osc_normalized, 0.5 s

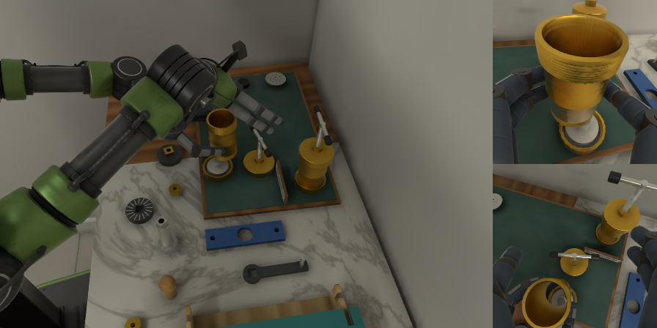R 550 47 207, 70 8 -71, 19 -98 7, 116, tips 0 -67 145, 12 66 147, -12 65 147. L 490 77 105, 84 -42 -34, -45 -90 -1, 52, tips 0 35 145, 12 -33 146, -12 -34 146. Base. Camera 344 -478 720, 22 59 -78, 94 -33 1

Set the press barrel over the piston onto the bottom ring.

[0.000, 0.000, 0.000, 0.000, 0.000, 0.000, -0.83, 0.000, 0.000, 0.000, 0.000, 0.000, 0.000, 0.000, 0.000, 0.000, -0.006, -0.015, 0.002, 0.000, 0.000, 0.000, 0.42, 0.000, 0.000, 0.000, 0.000, 0.000, 0.000, 0.000, 0.000, 0.000, 0.000, 0.000, 0.000]
